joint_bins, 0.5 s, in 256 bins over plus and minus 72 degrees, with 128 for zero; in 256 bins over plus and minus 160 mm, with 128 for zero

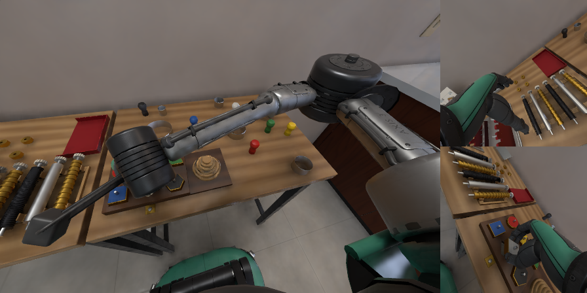R joints 102 20 -93 128 52 -78 79, 361 100 57, 0 0 -100, 83 55 0, 27, tips 15 26 124, 24 67 125, 6 68 125, -10 42 56, -22 41 51. L joints 115 105 -74 113 93 -81 9, 417 473 228, 0 0 -100, -100 0 0, 96, tips 15 12 123, 21 -106 124, 4 -106 125, -13 -107 122, -28 -104 102. Torso joints 178. Base. Camera 171 -23 396, 60 -21 -77, -26 -96 6

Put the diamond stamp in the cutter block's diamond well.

125 128 125 127 123 130 129 34 128 128 128 128 128 128 128 128 128 128 128 128 128 128 128 128 128 128 128 128 128 128 255 128 128 128 128 128 128 128 128 128 128 128 128 128 128 128 128 128 128 128
